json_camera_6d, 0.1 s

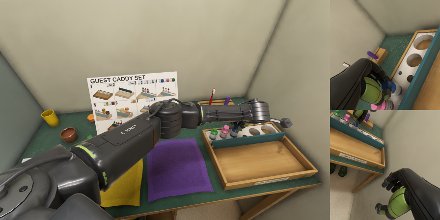R 511 277 309, 2 75 66, 28 -64 72, 42, tips 15 18 124, 21 75 125, 4 75 125, -12 76 122, -28 78 109. L 334 74 673, -4 68 74, -36 68 -64, 15, tips 15 -32 124, 21 -61 125, 4 -63 125, -12 -57 122, -27 -58 109. Base. Head 30 42. Camera 609, 0 -74 -67
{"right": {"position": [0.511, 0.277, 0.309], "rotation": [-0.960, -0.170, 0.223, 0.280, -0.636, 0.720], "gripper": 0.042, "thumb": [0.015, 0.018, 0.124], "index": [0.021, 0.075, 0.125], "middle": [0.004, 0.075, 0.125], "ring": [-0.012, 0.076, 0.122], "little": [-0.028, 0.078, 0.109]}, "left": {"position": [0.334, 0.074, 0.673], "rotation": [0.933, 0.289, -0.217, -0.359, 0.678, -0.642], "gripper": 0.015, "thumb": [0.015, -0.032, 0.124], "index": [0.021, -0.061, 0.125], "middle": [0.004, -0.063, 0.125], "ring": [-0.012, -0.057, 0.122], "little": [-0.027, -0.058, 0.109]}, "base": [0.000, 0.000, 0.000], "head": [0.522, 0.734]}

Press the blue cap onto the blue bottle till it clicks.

{"right": {"position": [0.511, 0.277, 0.310], "rotation": [-0.960, -0.170, 0.223, 0.280, -0.635, 0.720], "gripper": 0.042, "thumb": [0.015, 0.017, 0.124], "index": [0.021, 0.075, 0.125], "middle": [0.004, 0.076, 0.125], "ring": [-0.012, 0.076, 0.122], "little": [-0.028, 0.078, 0.109]}, "left": {"position": [0.334, 0.071, 0.672], "rotation": [0.933, 0.289, -0.216, -0.359, 0.677, -0.642], "gripper": 0.000, "thumb": [0.016, -0.051, 0.117], "index": [0.020, -0.051, 0.122], "middle": [0.005, -0.053, 0.121], "ring": [-0.012, -0.057, 0.122], "little": [-0.027, -0.058, 0.109]}, "base": [0.000, 0.000, 0.000], "head": [0.519, 0.734]}
